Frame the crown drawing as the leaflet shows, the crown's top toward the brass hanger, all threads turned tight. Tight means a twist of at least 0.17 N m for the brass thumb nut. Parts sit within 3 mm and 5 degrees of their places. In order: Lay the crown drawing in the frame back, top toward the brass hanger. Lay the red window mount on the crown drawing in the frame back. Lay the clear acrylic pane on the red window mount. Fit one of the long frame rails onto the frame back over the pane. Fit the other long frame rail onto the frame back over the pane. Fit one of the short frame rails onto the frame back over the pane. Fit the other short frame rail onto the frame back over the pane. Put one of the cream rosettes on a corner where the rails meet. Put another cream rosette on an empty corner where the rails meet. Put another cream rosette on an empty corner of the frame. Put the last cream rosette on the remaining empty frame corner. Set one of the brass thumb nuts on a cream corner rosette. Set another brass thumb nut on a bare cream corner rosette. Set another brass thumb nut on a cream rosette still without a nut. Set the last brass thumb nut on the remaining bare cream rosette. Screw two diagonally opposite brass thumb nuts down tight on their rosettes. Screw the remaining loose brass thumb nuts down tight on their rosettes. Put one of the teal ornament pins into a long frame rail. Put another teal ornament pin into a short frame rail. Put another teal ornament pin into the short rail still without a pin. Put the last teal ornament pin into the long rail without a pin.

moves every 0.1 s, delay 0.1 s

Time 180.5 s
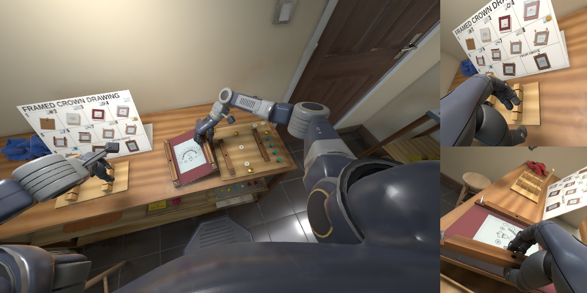C558 R483646347497596473405489470013t514533624i524561625m506561624r490543555l478542551e567582325 L408617295500600500570500428035t515478624i524429625m507428625r490460566l479461560e376550216 E487557

R501498499
hold
hold
Rt504511497
R501498499497500499500
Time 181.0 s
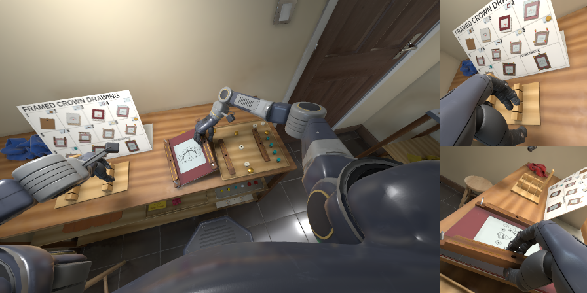C558 R483646347498596471406488469013t514533624i524561625m506560624r490543555l478542551e565582325 L408617295500600500570500428035t515478624i524429625m507428625r490460566l479461560e376550216 E487557

R502500499494500499500e490498502
R503503499492500499500
R504505499490500499500
R504505498489500499500
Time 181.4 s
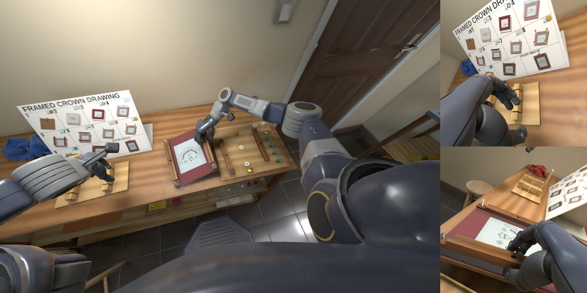C558 R484647347498593464406487470013t515533624i524562625m506560624r490543555l478542551e563582326 L408617295500600500570500428035t515478624i524429625m507428625r490460566l479461560e377550216 E487557

R503503498491499499500
R503501498494499499500
hold
R502499498498500499500
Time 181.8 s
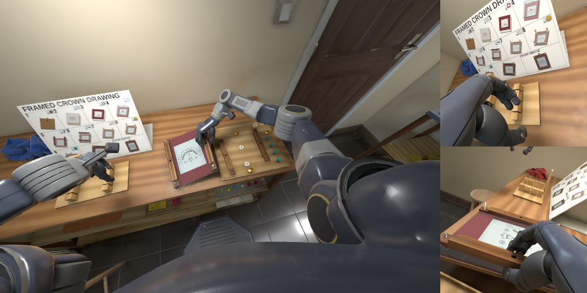C558 R485649347499590455406484471014t515533624i524562626m506560624r490543555l478542551e557585325 L408617295500600500570500428035t515478624i524429625m507428625r490460566l479461560e377550216 E487557

hold
hold
R501498498497498499500
R501499498496496500500
R501499498495495500500
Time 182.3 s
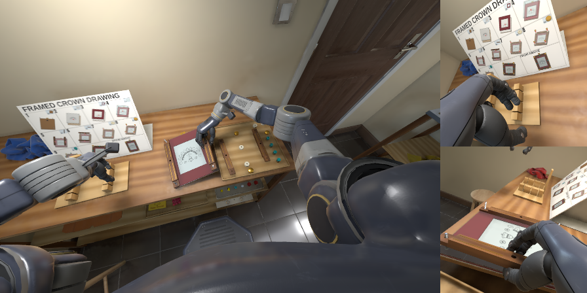C558 R485650347499589455406484471014t515533624i524563626m506560624r490543555l478542550e555585325 L408617295500600500570500428035t515478624i524429625m507428625r490460566l479461560e377550216 E487557

R501499497495495500500
R501498497496496500500
R502498497497497499500
R502498497
